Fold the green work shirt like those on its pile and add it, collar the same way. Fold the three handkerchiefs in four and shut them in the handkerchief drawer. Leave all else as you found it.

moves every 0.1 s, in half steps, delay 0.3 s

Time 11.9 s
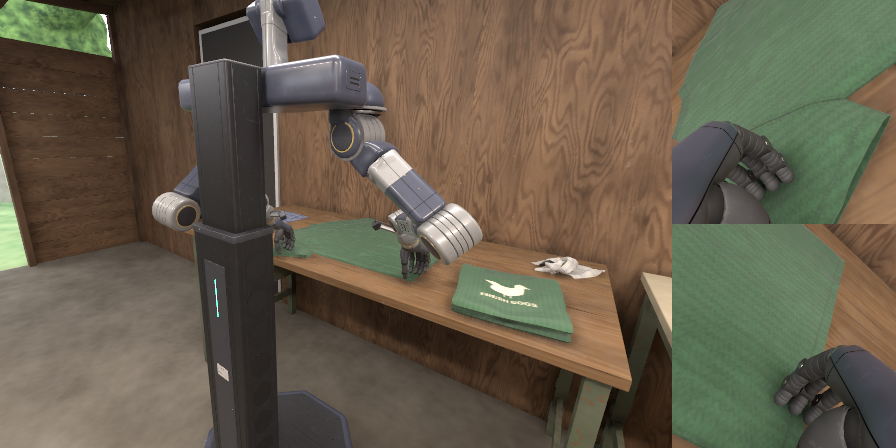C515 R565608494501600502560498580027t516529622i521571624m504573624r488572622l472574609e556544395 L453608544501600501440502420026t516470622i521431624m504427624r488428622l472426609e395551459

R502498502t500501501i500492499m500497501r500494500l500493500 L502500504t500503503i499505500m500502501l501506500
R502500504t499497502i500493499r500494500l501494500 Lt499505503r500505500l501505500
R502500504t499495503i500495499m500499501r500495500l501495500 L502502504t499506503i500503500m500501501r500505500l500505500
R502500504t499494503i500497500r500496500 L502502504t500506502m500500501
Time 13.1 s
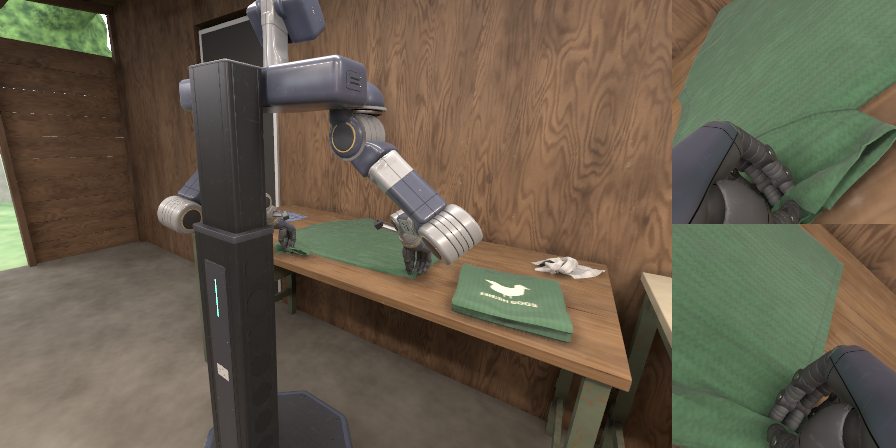C515 R568608497501600502560498580000t516543621i521557624m504558624r488557622l473559609e558545397 L456608547501600502440502420000t516457621i521443624m504442623r488442622l472440609e397554461

Rt503523488m500495498r500498500 L500502502t504476487i498517493m501505498
Rt504526485i499481492m500493497l500499500 Lt504475486i495518493m501506498r500502500l500502500
Rt505531481i498478490m501491496r500498500l500498500 Lt505472483i495521491m501508497
Rt505532480i497477490 Lt505471482i496522490r500501500l500501500
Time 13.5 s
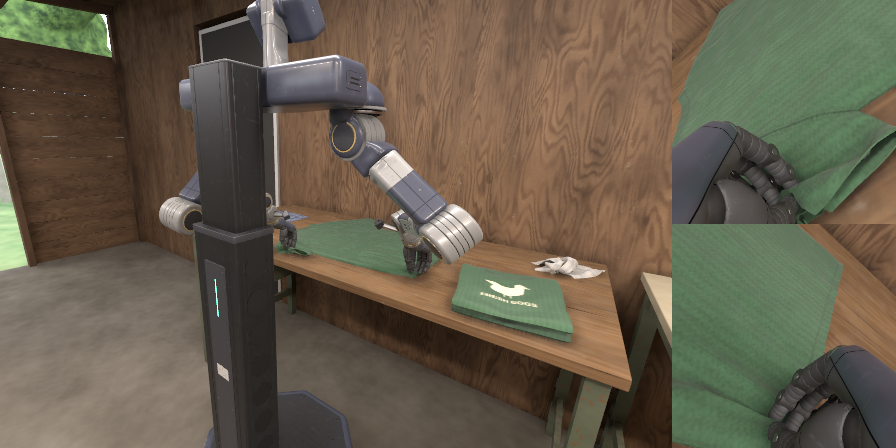C515 R568607498501600502560498580000t516545621i521558624m504556623r488555622l472557609e558545398 L456608548501600502440502420000t516452620i525444624m504445623r488445622l472443609e397555462

Rm501491496 Lt506471481i497523489m500509496r500502500l500502500
Rr500499500l500499500 Li499525488
Rt505532480i496477489m500490496r500498500l500498500
R500502500i496476489 Lt506471481
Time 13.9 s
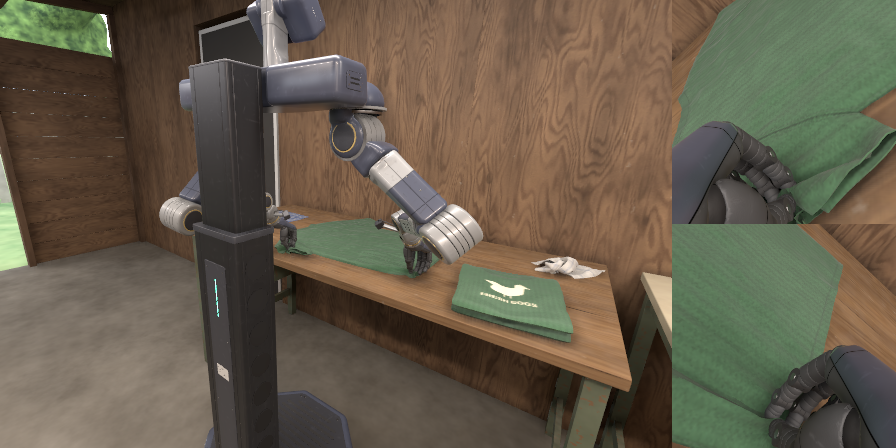C515 R568607498501600502560498580000t516547621i524557625m505555623r488553622l472555609e558545398 L456607548502600502440502420000t514451620i520442625m504445623r488447622l472445609e397555462

Rm500490495 Lm502510496
Rt505532479i497475488m501489495r500499500 Lt506471481
Rt506533479l500499500
hold
